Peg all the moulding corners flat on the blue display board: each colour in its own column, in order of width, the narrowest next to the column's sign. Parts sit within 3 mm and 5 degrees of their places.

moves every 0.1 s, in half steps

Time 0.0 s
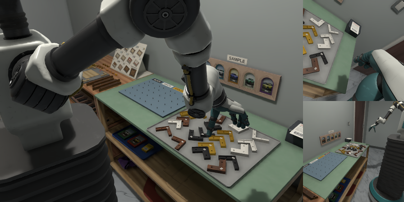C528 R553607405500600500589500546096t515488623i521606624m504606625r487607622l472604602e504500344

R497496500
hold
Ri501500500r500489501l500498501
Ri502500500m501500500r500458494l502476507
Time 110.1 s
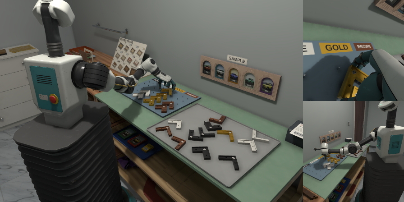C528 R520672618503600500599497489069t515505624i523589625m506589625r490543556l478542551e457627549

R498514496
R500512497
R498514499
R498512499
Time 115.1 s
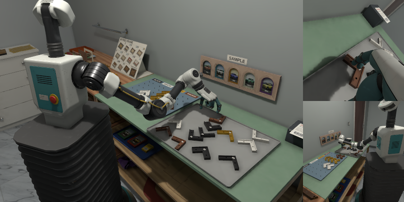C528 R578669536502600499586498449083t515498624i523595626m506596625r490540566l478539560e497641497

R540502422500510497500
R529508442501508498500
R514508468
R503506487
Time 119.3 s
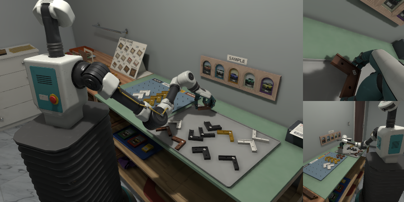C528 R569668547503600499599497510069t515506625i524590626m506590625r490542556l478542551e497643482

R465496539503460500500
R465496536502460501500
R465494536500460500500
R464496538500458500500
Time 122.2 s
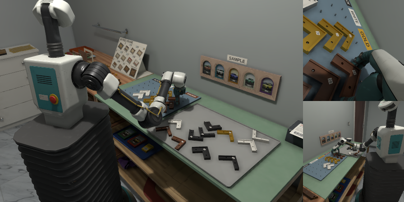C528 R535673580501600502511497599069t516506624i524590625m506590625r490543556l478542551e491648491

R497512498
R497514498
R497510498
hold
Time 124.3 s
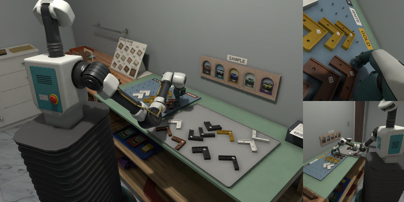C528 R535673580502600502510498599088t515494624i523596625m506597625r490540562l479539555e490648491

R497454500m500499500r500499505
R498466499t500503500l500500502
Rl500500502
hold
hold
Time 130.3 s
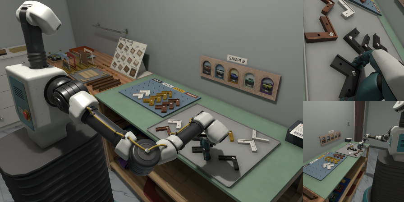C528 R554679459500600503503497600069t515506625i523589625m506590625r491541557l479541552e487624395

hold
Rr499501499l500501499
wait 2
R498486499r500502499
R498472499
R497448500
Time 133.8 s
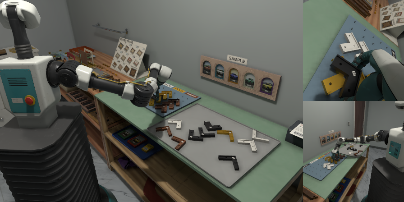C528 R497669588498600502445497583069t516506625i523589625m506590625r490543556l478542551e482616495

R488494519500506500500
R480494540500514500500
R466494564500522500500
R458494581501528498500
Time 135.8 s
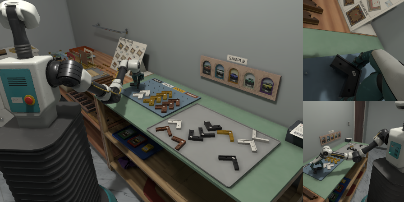C528 R466671643500600503511497599069t516505624i523589625m507589625r490543556l478542551e434641547

R498514496500504503500
R498516496
R500512497
R498512499
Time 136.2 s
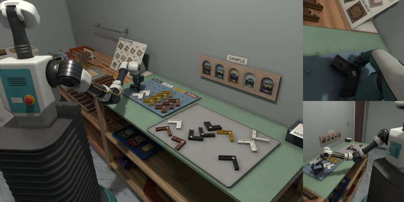C528 R466675643499600503513497599069t516505624i523589625m507589625r490543556l478542551e434642546

R498514499
hold
hold
hold
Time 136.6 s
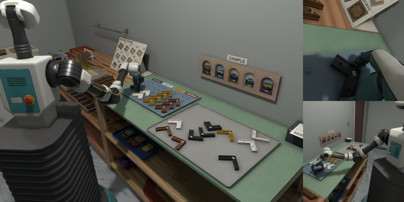C528 R466676643499600503513497599069t516505624i523589625m507589625r490543556l478542551e434642546

R497508498
R497510498
R497514498
R498512499
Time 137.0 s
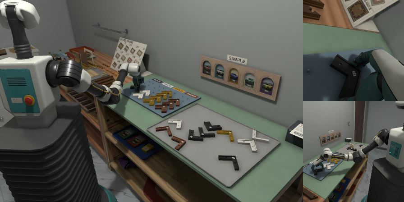C528 R466677643499600503513497599069t516505624i523589625m507589625r490543556l478542551e434643546

hold
hold
R497506498t501529497i499486500m499487499
R498502496t500510500i500495500m500496500
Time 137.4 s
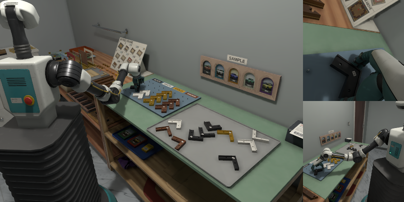C528 R466677643499600503512497599069t516505624i523589625m506589625r490543556l478542551e434642546

R498500496t500499500i500501500m500501500
Rt500497500i500503500m500503500
R498498496t500495500i500505500m500505500
R498494496t500490500i500509500m500509500r500498504l500499501
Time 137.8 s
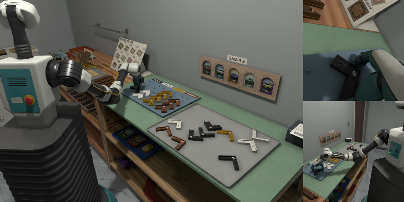C528 R466677643499600503513497599078t516501624i524594625m506594625r490543556l478542551e434643546

R498482499i500504500m500504500r500499504l501498505
R498468499t499496499r500498507l500499504
R498454499t499502500i500498500m500498500r500500504l500499502
R497454498t499504500r500501503l500500502
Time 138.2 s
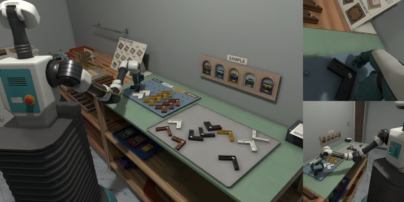C528 R466671643499600503513497599086t515495624i523596625m506596625r490541563l478540555e434642546

R498466499r500500502
Rr500499503
Rl500500502
hold
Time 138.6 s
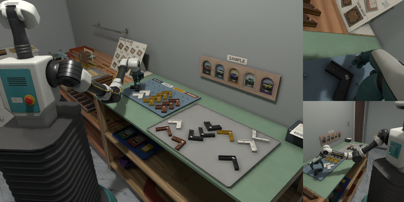C528 R467669643499600503513497599083t515498624i523596625m506596625r490540566l478540558e435641547

R497496498
Rl501500501 B499499495
B497495482
Rl501499501 B494491464
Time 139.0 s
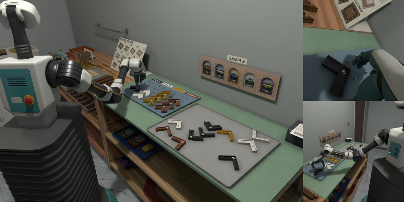C528 R472669639499600503516497599083t515498624i524596625m506596625r490540566l479540559e436641545

B492487448
B490485438
B489484437
B490485442
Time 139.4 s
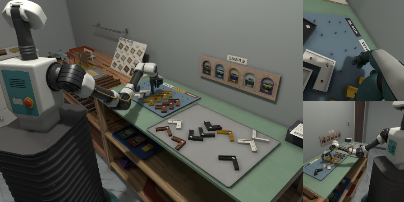C528 R502669612499600503533497595083t515498624i524596625m506596625r490540566l479539560e450641526

B493489456
B496494474
hold
hold
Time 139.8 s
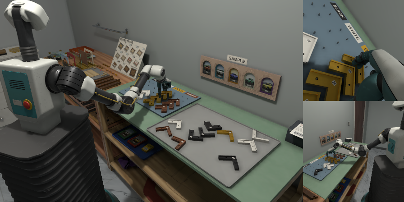C528 R512669601500600503539497592083t515498624i524596625m506596625r490540566l479539560e455641516

hold
hold
hold
hold
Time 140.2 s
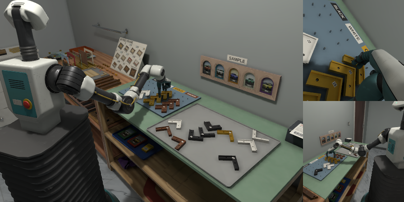C528 R512669601500600503539497592083t515498624i524596625m506596625r490540566l479539560e455641516

hold
hold
R501494483500508500500
R508494463500518500500
R515496441500528500500
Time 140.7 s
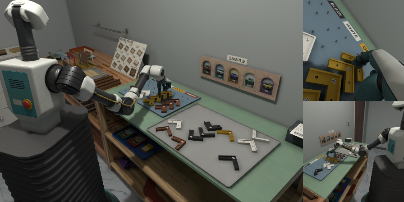C528 R512668598500600503544497590083t515498624i524596625m506596625r490540566l479539560e456643514

R516496429500534500500
R516496424498536499500
R514496425498538499500
R513496427500538500500
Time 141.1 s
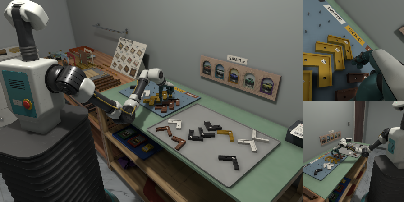C528 R516668583501600503565497576083t515498624i524596625m506596625r490540566l479539560e457649502

R514496425500538500500
R513498424498536499500
R513498424498536499500
R512496426500536500500
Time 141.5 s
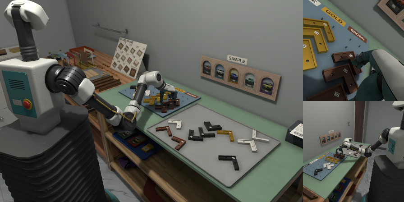C528 R519668568502600503582497557083t515498624i524596625m506596625r490540566l479539560e459652489

R512496426499538502500
R512496426497538500500
R512496426498538499500
R510496427500538500500
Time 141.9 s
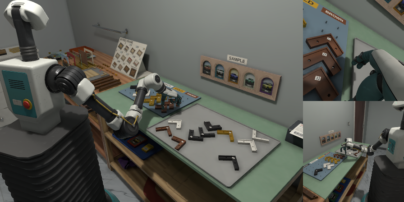C528 R522668552503600502595497532083t515498624i524596625m506596625r490540566l479539560e462652477

R509496429499536502500
R509496429497538500500
R508496430498538499500
R507496432500538500500
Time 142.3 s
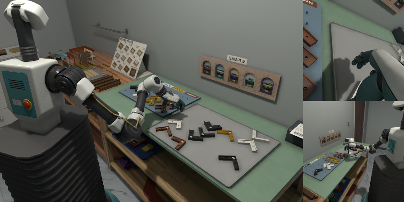C528 R524668538503600501600497506083t515498624i524596625m506596625r490540566l479539560e466648467

R506498434500536500500
R504504445499530502500
R502510461497522500500
R500510480498512499500
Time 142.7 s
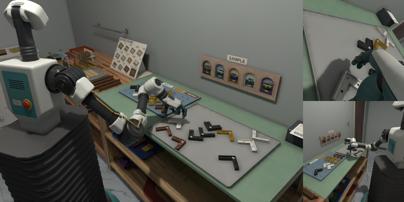C528 R525669527503600500599497485083t515498624i524596625m506596625r490540566l479539560e469644458

R499508492500506500500
hold
hold
hold
R496508502498498499500
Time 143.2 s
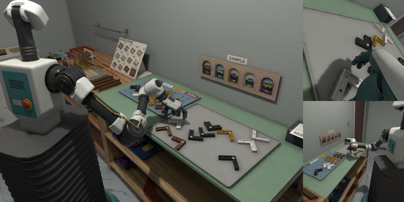C528 R526671526503600500598497482083t515498624i524596625m506596625r490540566l479539560e469644457

R493518502
R493524502
R496520499
R498520499
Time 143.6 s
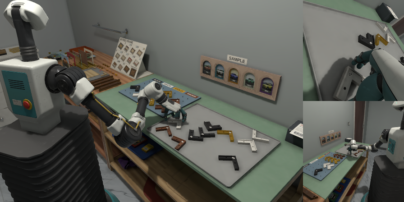C528 R525676526503600499598497483083t515498624i524596625m506596625r490540566l479539560e466647458

R498516499t500506500i500495500m500495500
R497510500
R497504500t500506500i500495500m500495500
Rt500506500i500495500m500495500
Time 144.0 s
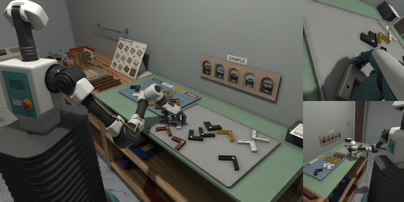C528 R525679526503600499598497483073t515503624i523591625m506591625r490540566l479539560e464648459

Rt500502500i500499500m500499500
Rt501514501i500494501m500494500r500500499l500500499
Rt502528498i499487500m500488499r500500497l500500497
Rt502537495i499482500m499483498
Rm499483497r500500497l501500497
Rt502536494i499481499m500482497r500500497
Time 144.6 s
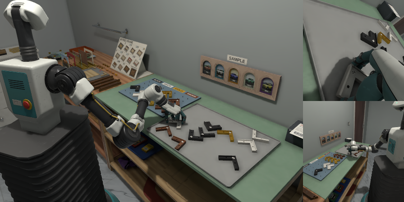C528 R525679526503600499598497483069t515506625i524590626m506590625r490540563l479539557e464648459

Rr500500497l501501498
Rr500500497l500500498
R498492499
R498480499r500501497l500500498
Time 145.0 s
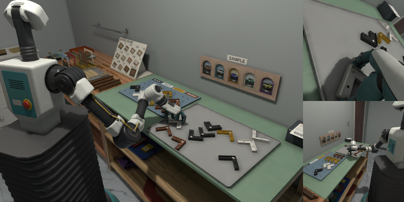C528 R525678526503600499598497483069t515506625i524590626m507590625r490540560l479539554e465648459

R499460502
R499440502
R497442500r499501498l500501499
hold
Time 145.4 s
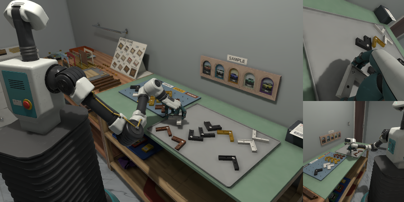C528 R525669526503600499598497483069t515506625i524590626m507590625r490541557l479540552e469644458

R498488499
R497496500r500502499l500501499
hold
B501500501
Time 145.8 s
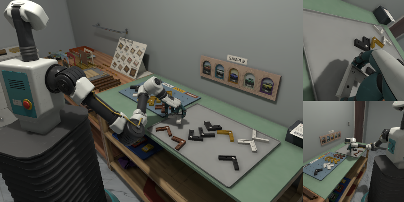C528 R525668526503600499598497483069t515506625i524590626m507590625r490543556l478541551e470643458

B505503509
B514507525
B525513543
B534518557
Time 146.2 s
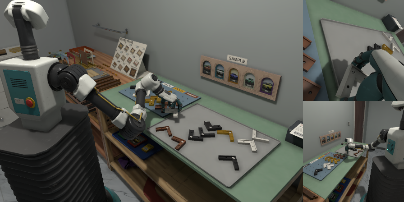C528 R520668546503600500600497492069t515506625i524590626m507590625r490543556l478541551e470644471

B538521565
B540522569
B538521567
B534519560
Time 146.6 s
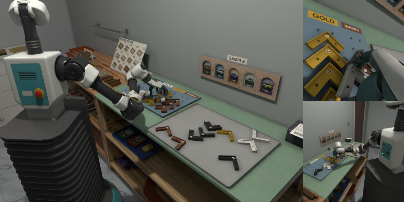C528 R501668594503600500599497511069t515506625i524590626m507590625r490543556l478541551e468644508

B526515548
B517509531
hold
hold
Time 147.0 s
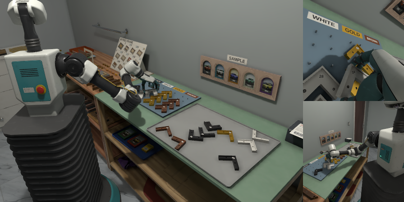C528 R492668610503600500598497518069t515506625i524590626m507590625r490543556l478541551e464643527

hold
hold
hold
hold
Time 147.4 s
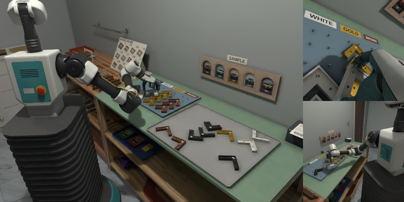C528 R492668609503600500598497518069t515506625i524590626m507590625r490543556l478541551e464643527

hold
hold
hold
R505496519500508500500
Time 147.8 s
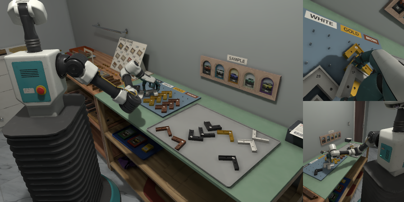C528 R492668610503600500598497518069t515506625i524590626m507590625r490543556l478541551e464643527

R509496547500518500500
R503496578500528500500
R495498595500534500500t504536494
R486502590501530498500
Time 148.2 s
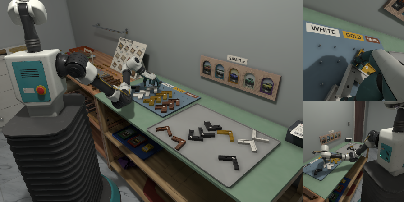C528 R493668626502600500600498498069t516506625i524590626m507590625r490543556l478541551e449650549

R484508573501524498500
R488510541501514498500
R495506514
R498502499
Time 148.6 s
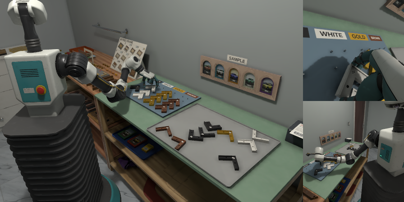C528 R492671633503600500599497489069t517506625i524590626m507590625r490543556l478541551e440647563

hold
hold
R496504499t501536494m499482498
R496512499497498500500
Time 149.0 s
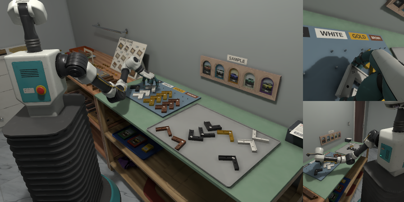C528 R491672633503600500599497490069t516506625i524590626m507590625r490543556l478541551e440648563

R497516498
R497512498
R497512498
R498512499
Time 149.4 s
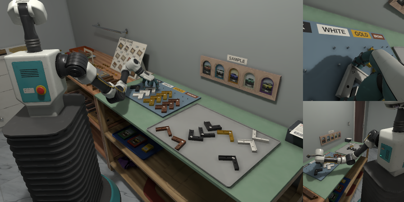C528 R491675633503600499600497491069t515506625i524590625m506590625r490543556l478541551e439648562

R500510497
hold
hold
hold
R498502499
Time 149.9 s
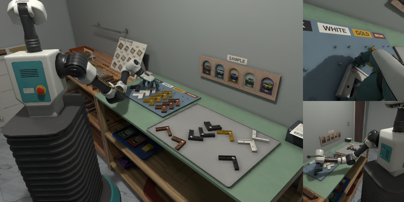C528 R491676633503600499600497491069t515506625i524590625m506590625r490543556l478541551e439649562

R498508499
R498510499
R497512498
hold
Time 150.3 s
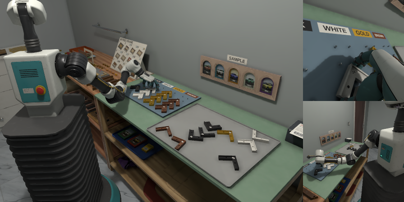C528 R491677633503600499599497490069t515506625i524590625m506590625r490543556l478541551e438649562

hold
R500506497t501519499i499491500m500491499
R498500496t499500500i500500501m500499500
Rt500498500i500502500m500502500
R497500498t500497500i500504500m500504500
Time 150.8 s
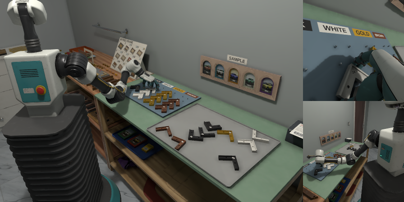C528 R491677633503600499600497490073t515503624i524591626m506591625r490543556l478541551e439649562

R497496498t500492500i500507500m500507500r500499502l500499501
R497492498t500492500i500505500m500505500r500496504l501498505
R497482498t500493500i500501500m500501500r500499505
R498468499t500499500r500499503
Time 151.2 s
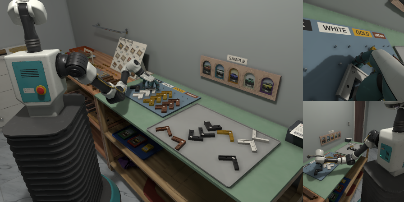C528 R491676633502600499600498491086t515495624i524597626m507597625r490541560l479539555e439649562

R498454499t500502500r500501504l500500502
R498452499l500500502
R500468497r500501503
R498486499t500501500r500500502l500500502
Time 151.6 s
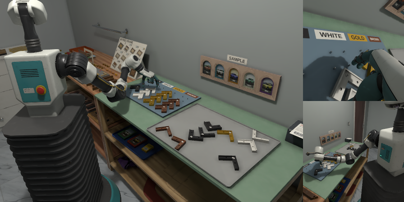C528 R491668633503600499600497491084t515497624i524596626m506596625r490541564l478539557e440647564

hold
Rr500499501l500500502
Rr500499501l501500501
B500500498
B501499490
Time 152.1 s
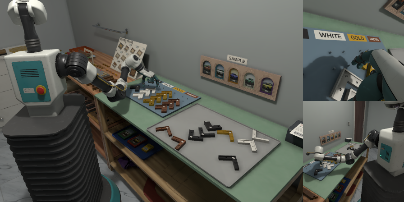C528 R492668633503600499599497490083t515498625i524596626m506596625r490540566l479539559e440647564

B501497478
R500496497 B501496466
B502495455
B502493446
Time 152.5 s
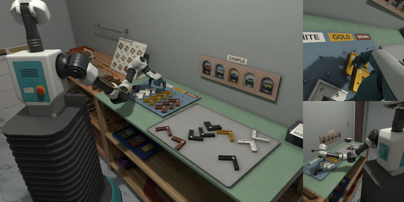C528 R505668619502600498598497480083t515498625i524596626m506596625r490540566l479539559e446647557

B503492438
B503491429
B503491424
B503490420
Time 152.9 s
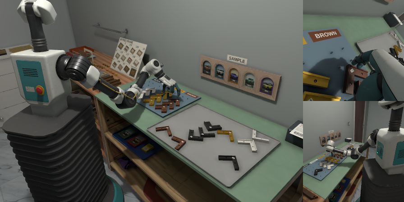C528 R528668588502600498592497460083t515498625i524596626m506596625r490540566l479539559e456647540

B503491419
B503490417
B503490419
B503490423
